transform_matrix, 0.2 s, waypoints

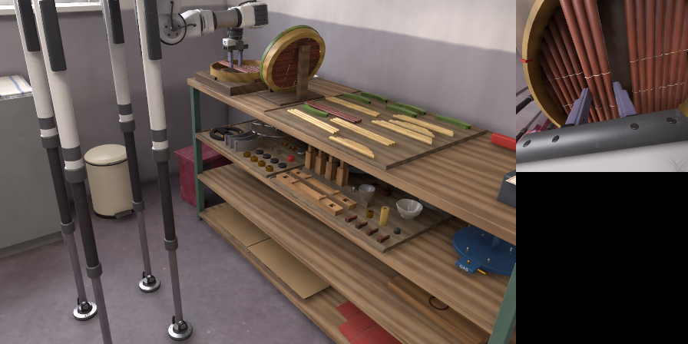R 729 341 912, 0 1 -100, 100 -1 0, 38. Base. Camera -391 -1392 1365, 53 73 -44, 81 -58 2
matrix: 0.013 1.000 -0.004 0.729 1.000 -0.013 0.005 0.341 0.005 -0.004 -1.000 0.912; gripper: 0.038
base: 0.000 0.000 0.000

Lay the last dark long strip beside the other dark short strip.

matrix: 0.013 1.000 -0.003 0.729 1.000 -0.013 0.006 0.341 0.006 -0.003 -1.000 0.896; gripper: 0.029
